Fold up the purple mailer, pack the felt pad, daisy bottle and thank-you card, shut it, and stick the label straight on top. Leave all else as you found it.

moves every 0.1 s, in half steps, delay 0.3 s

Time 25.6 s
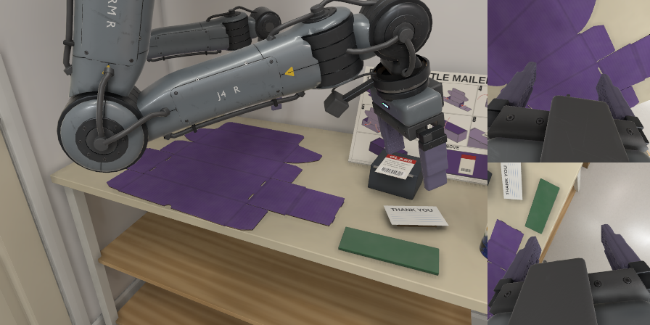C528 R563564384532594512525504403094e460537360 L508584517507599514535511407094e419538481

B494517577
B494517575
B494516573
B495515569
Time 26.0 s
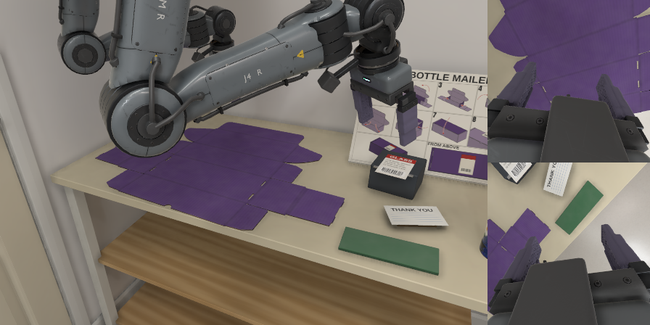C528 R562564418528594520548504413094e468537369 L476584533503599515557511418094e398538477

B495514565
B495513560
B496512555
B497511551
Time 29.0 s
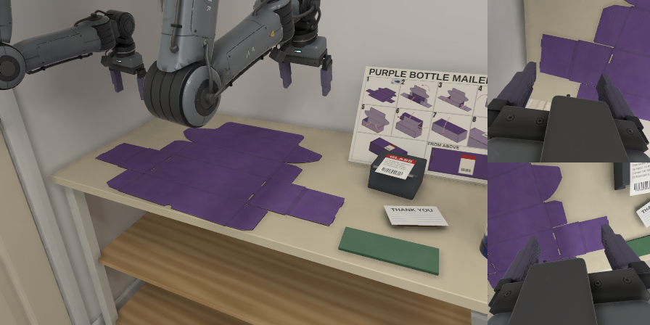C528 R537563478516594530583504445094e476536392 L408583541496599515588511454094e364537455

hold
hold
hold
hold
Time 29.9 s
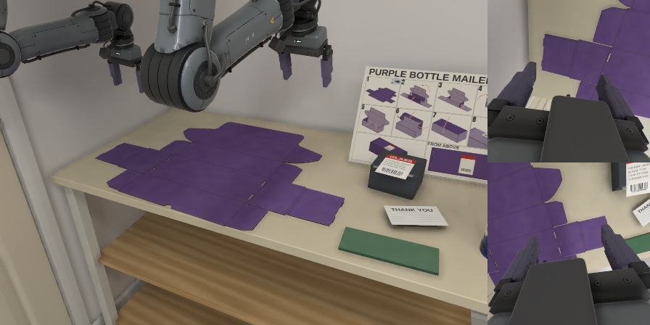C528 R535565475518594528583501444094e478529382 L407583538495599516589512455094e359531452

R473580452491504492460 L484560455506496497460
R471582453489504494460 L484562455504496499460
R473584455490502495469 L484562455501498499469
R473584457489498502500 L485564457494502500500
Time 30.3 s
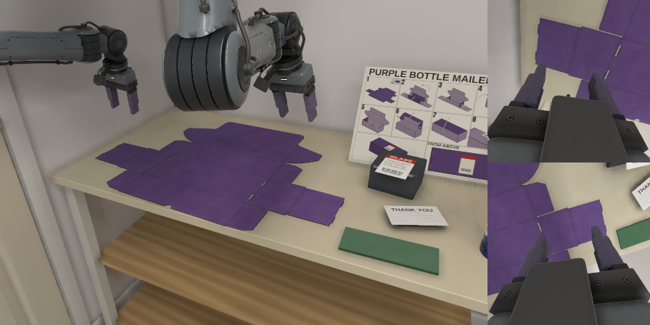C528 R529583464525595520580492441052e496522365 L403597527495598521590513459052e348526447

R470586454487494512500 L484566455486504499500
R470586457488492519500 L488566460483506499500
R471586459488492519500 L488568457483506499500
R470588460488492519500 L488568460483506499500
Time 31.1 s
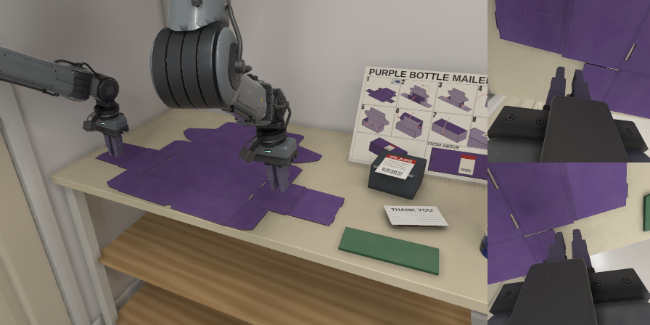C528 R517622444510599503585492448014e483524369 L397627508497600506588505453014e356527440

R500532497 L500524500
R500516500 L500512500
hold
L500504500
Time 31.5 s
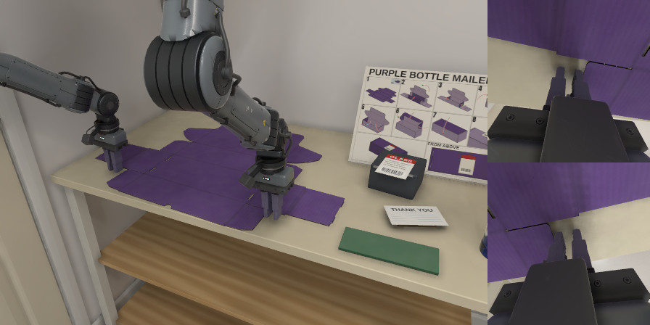C528 R514635440503600499587496451014e482527374 L396636505497600502588503452014e358529442

hold
R499504501
R497504505 L504504499
R495504510 L509504498
R488504513500498500500 L516504494
R481504517 L523504490
R484504515 L520504490
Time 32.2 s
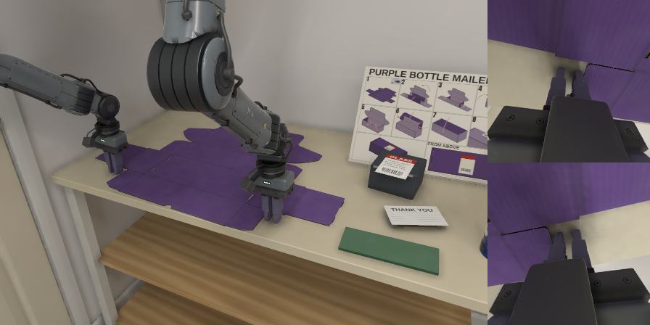C528 R514636440503600498587496451013e483527375 L396636505497600502588503452013e358529442

hold
R490494509 L513494494
R488484511 L515484492
R484472509 L519472491
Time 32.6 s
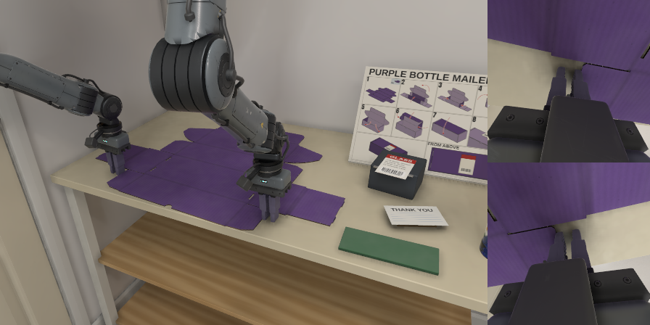C528 R512636441504600498588495452012e483527375 L398636505496600502588504453012e358529442

R478464512503500503500 L523466487
R474462516 L526464484
R474468516 L528468483
R490498507 L512496492
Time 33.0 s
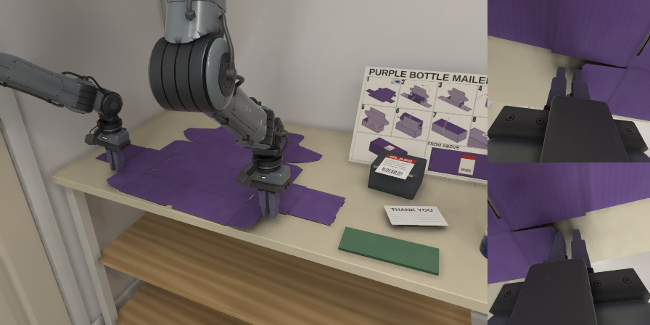C528 R511632442504600497587495452013e482526373 L399632504496600502588505453012e357528440

R509528495 L490530504
R516544491 L483546508
R515544492 L485546508
R509526495 L491528505
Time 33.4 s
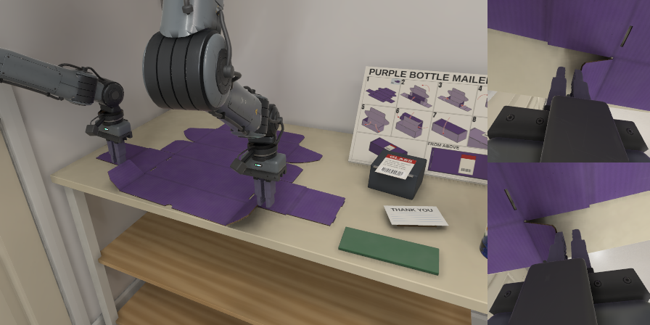C528 R511628443504600498587495452013e482526372 L400628504496600502588505452013e356527440

R506508497
hold
hold
R491496508 L512498495
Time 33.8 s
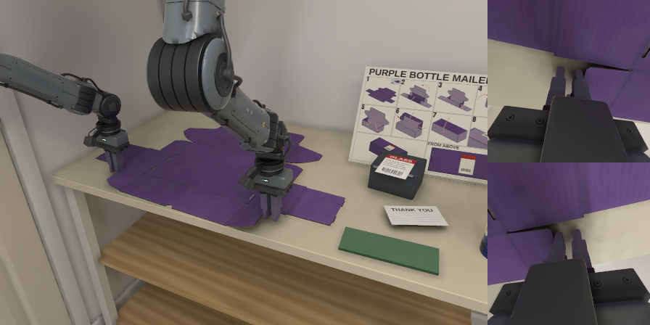C528 R513635441503600499588497452014e482527375 L397636505497600502588503452014e359529442

R482488513 L520492490
R481474515 L522478488
R473462518 L528464483
R460456525 L541456477
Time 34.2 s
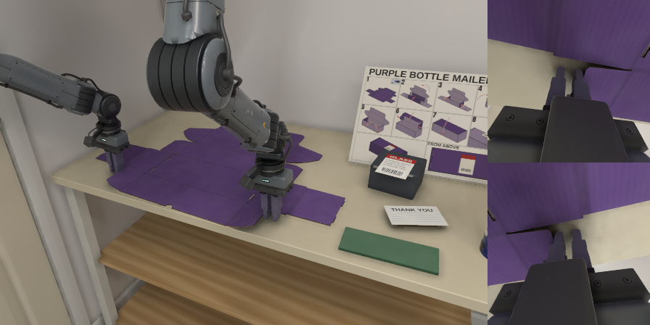C528 R512635442503600498587496452013e482527375 L398635505497600502588503452013e358528442

R447458531 L551458470
R437472538 L564470464
R431492540 L570488459
R440506535 L564502464500500500500
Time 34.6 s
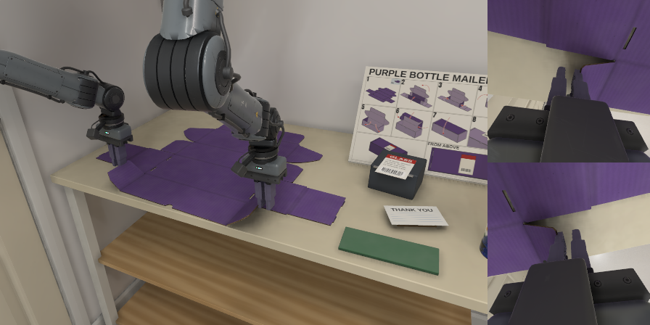C528 R507625445504600497588495452012e482525371 L403626502496600502588504453012e356526439

R443520532 L560518465
R450536528 L551536473
R461544522 L541546477
R477538513 L525540486
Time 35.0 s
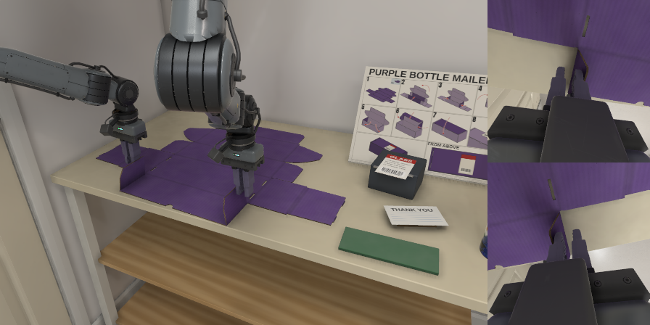C528 R494624453503600498588496452014e485528375 L418624494497600502588504452014e357529444

R487526506 L512526492
L503512497
R501500499 L497498500
R515474492 L485474508
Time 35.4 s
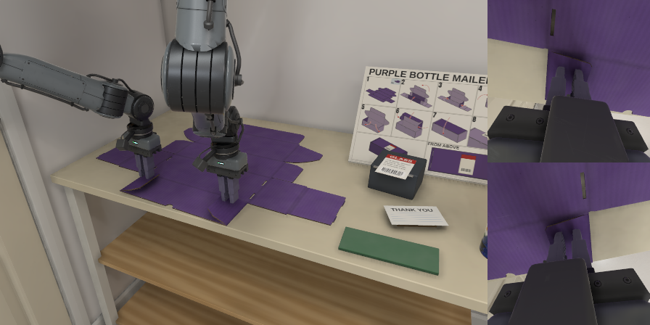C528 R486633457503600498588496452014e483530382 L425633490497600502588504452014e363531446

R531448483 L469448517
R545448473 L453450526
R558464469 L444464534
R569486481 L446484548
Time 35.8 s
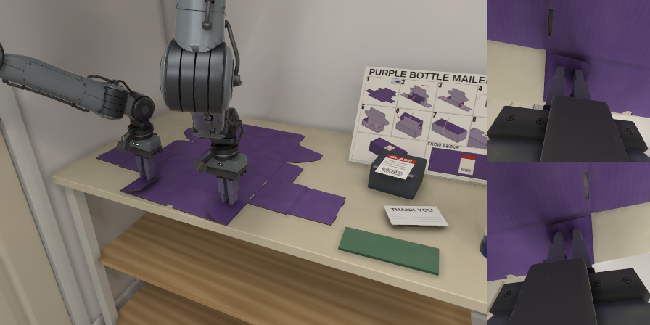C528 R488629456503600499588497452014e484528377 L423629491497600502588503452014e359530444

R572500500 L463500563
R578506530 L487506581
R576506552 L508508592
R574506565 L516508599
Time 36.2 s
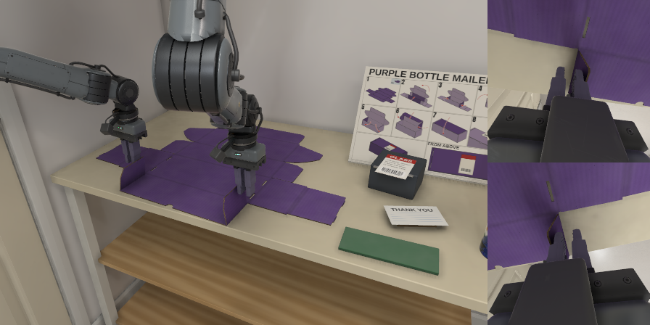C528 R502623451503600499588497452014e483527374 L412623500497600502588503452014e358528441

R573508566 L517508597
R570512566 L520510595
R567514569 L525512593
R563516573 L529516592
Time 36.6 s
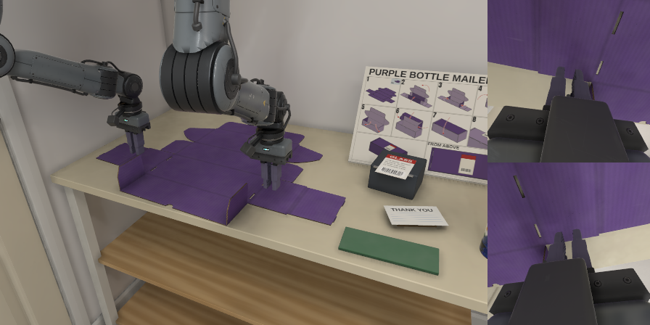C528 R518625463503600499588497452014e486533389 L413625520497600502588503452014e369533454

R561518574 L532518590
R560520576 L533520591
R554518570 L531520582
R533510543 L520510549
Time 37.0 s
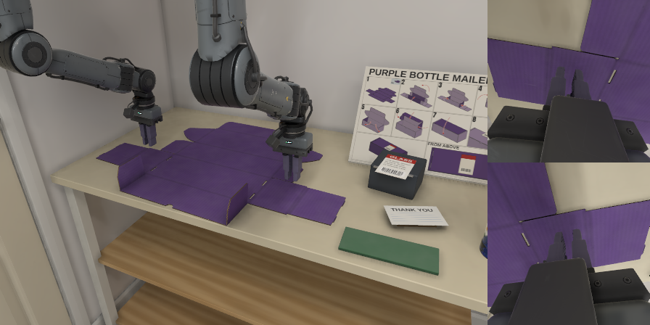C528 R533628479503600498588497452014e496535409 L419628541497600502588503452014e380535472

L506502513
R496504493
hold
L500500503
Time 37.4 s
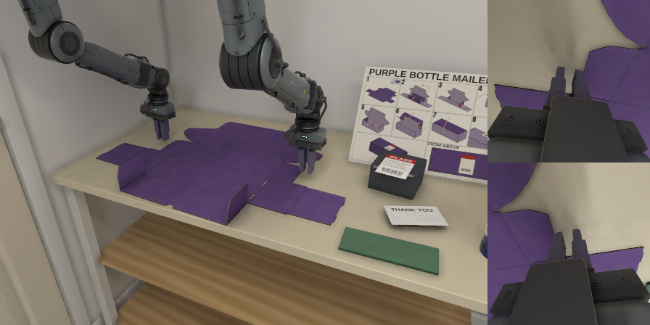C528 R542631491503600499588497452014e502534421 L424631556497600502588503452014e387533485

R499508501 L500510500
R497520500 L502520496
R497522500 L506522497
R496518501 L507518496
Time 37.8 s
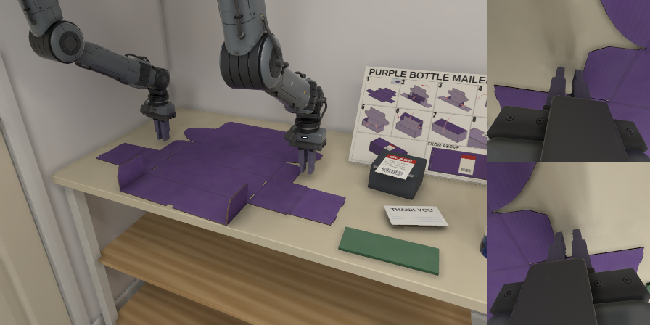C528 R542632491503600499588497452014e503534421 L424632555497600502588503452014e387533485

R488512505 L510510493
R484504509 L515504489
R485504508 L515504489
R490502504 L512504492
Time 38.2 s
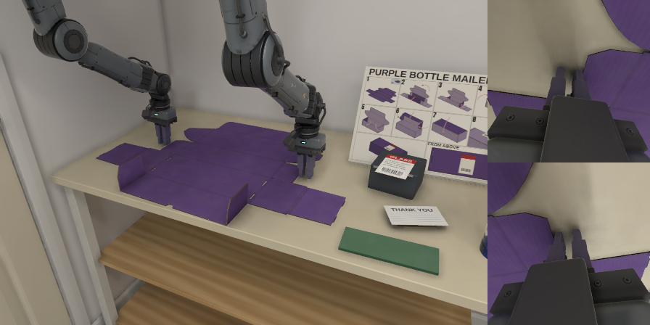C528 R541636491503600498587496452014e503534423 L425636554497600502588503452014e389533487

R490494504 L512496492
R488484505 L513484491
R484472509 L518472490
R478466512 L522466488
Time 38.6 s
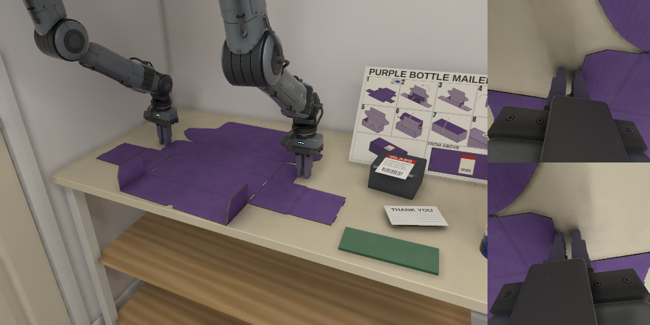C528 R540636491504600498587496451013e503534423 L426636554496600502588505453013e389533487

R474462516 L526464484
R472468514 L528468483
R488498505 L510498493
R510530493 L490530504
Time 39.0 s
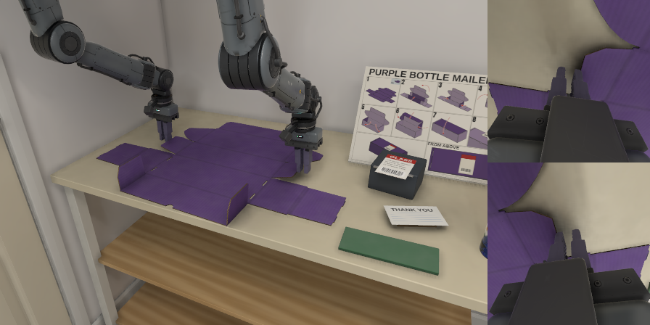C528 R539629492505600498587495451012e501535419 L427629553496600503588505453012e387534483

R518546490 L483546508
R516544491 L484544506
R510526493 L491526505
L496508504
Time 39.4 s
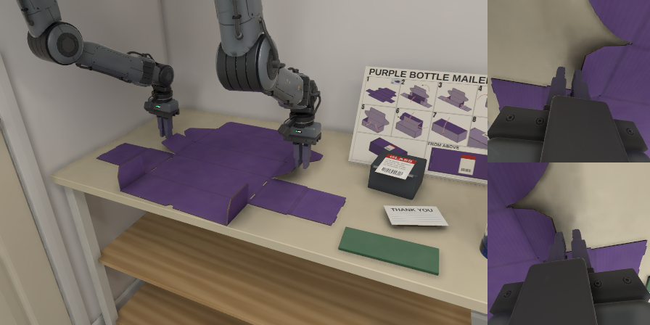C528 R540631492504600498587496452014e502534421 L427631554496600502588504452013e387533484

hold
R499502499
hold
R499500501 L501500499
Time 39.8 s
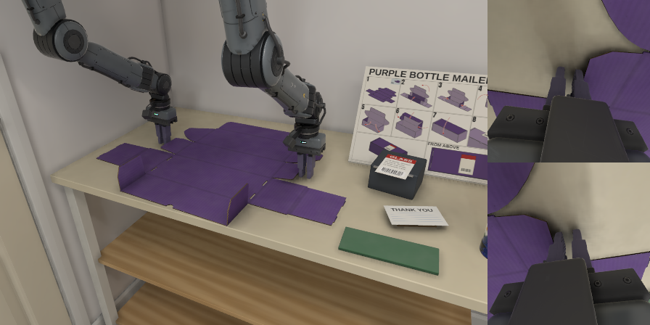C528 R541635491503600499588497452014e503534423 L425635555497600502588503452014e388533487

R491496508 L512498495
R482490513 L522492491
R479476513 L523476490
R474462516 L528462486
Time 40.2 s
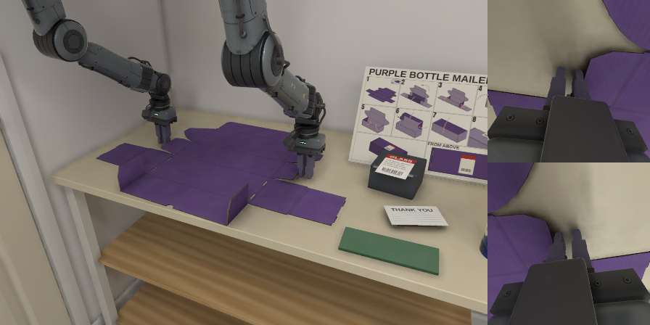C528 R541635491503600499588497452014e503534423 L425635554497600502588503452014e389533486

R462456523 L539456478
R449460530 L553458469
R436472536 L566470463
R430488539 L570490459
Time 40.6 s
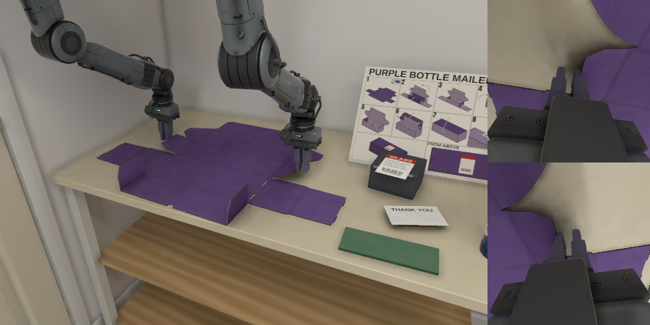C528 R537628493504600498587496452012e500534420 L429629553496600502588505452012e387534482

R436504533 L563506462
R441520534 L560518465
R450538528 L551536470
R462546523 L539546478
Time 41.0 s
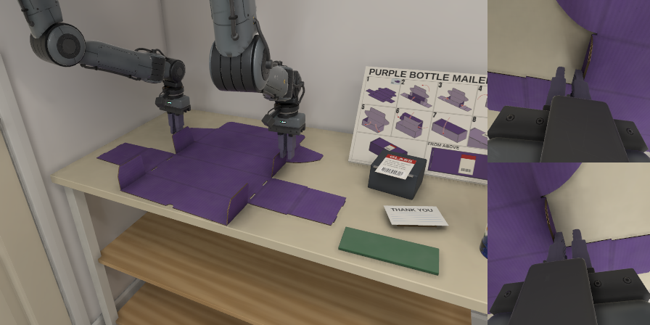C528 R524623500503600498588496452014e496535422 L442623546497600502588504452014e391534480

R477538513 L523538487
R487524506 L510524493
R496512501 L503512497
R501498499 L499500501
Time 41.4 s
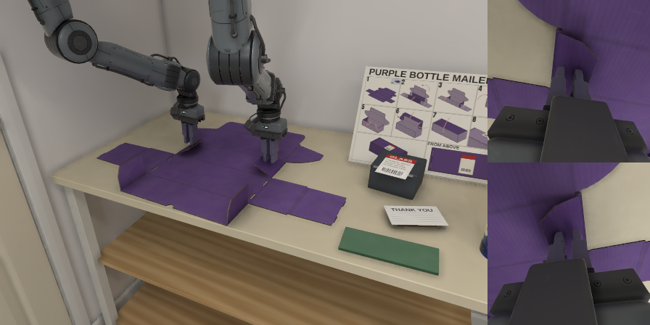C528 R515631506503600498587496452014e495533430 L452631540497600502588504452014e399532483

R518470490 L484470509
R532440482499500501518 L468438518497500500518
R536426484491500508500 L469424522487500504500
R534426493485500516500 L477426526480500505500
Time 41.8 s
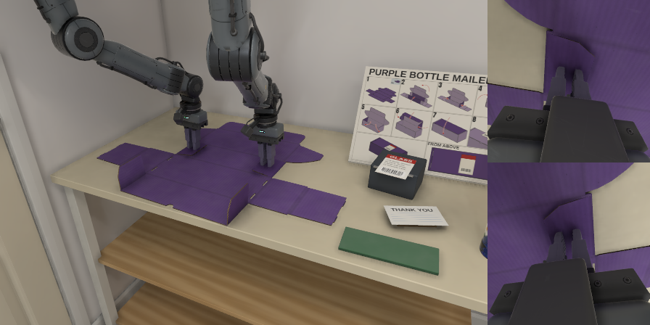C528 R514632506503600499588497452014e495534428 L453632540497600502588503452014e398532482

R524450503489500512500 L492452521486500502500
L494486505
R497500494 L495500497
L499500501499500501500
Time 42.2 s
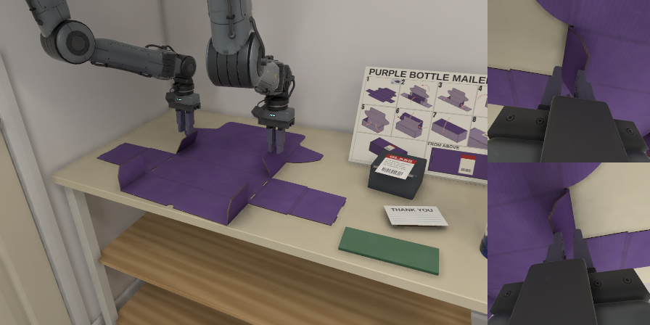C528 R522617504496600492588500452031e496534427 L447617545496600493588500452032e396533482

L503498503
hold
hold
hold
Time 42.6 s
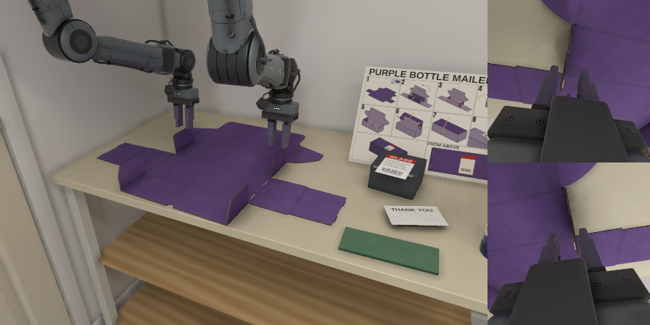C528 R522616504495599491588500452032e496534427 L446616545495599491588500452032e396533482

hold
R509508508487500506500 L495498470501516499518
R517516517474500516500 L488496441503532497500
R519516518471500518500 L484500431504536496500
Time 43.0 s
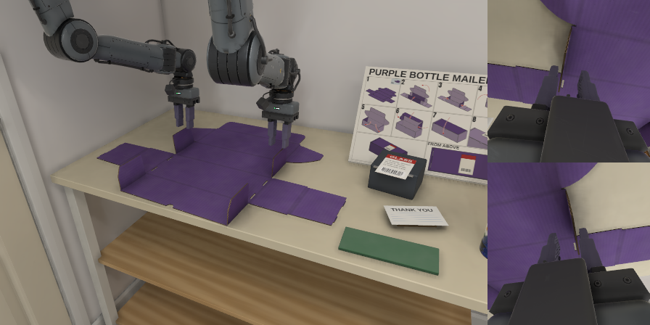C528 R522616503495599491588500452032e496534427 L446616545495599491588500452032e396533482

R512518511474500516500 L488502433503538495500
R504524502484500509500 L487512431502538496500
R497530494494500503468 L488520436502538496500
R496524493 L488532436502538496500
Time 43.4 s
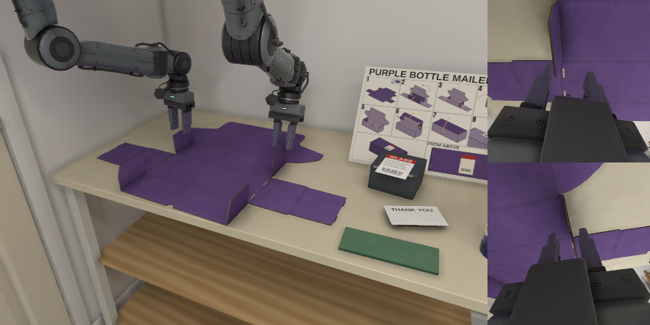C528 R525620506484594471588500452032e505526448 L444616531496600495572499430050e386535471

L491540439502536496500
R501498501 L493542442502536496500
L493544444503536497500
L493550456503528497500
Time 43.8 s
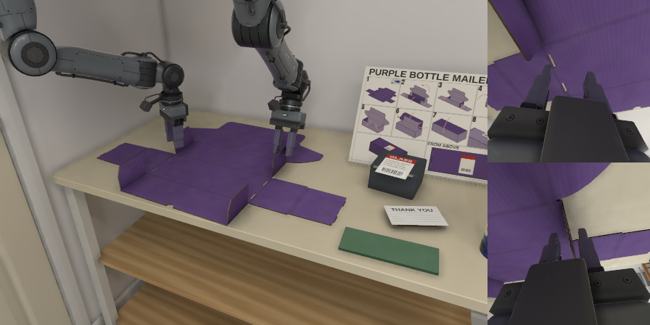C528 R525625506483593468588500452015e507522453 L442622517498600498548499413050e376535465

L496552474502518496500
L498540489
L502524496
L501512499
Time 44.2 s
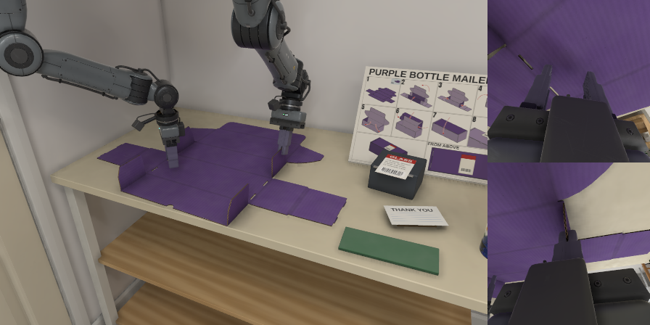C528 R525624506483593469588500452002e507523453 L440633507500600500528500404050e372535467

hold
hold
hold
hold
R499496496513500496500
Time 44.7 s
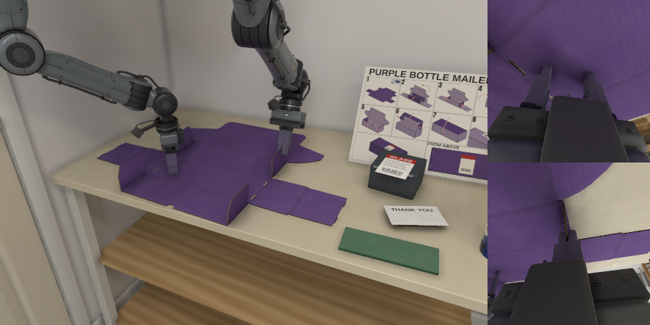C528 R525624506483593468588500452002e507523453 L440635507500600500528500404050e373535467

R498488491525500491500
R494486484529500487500
R493484480533500486500
R491484478536500486500
R490486477535500485500
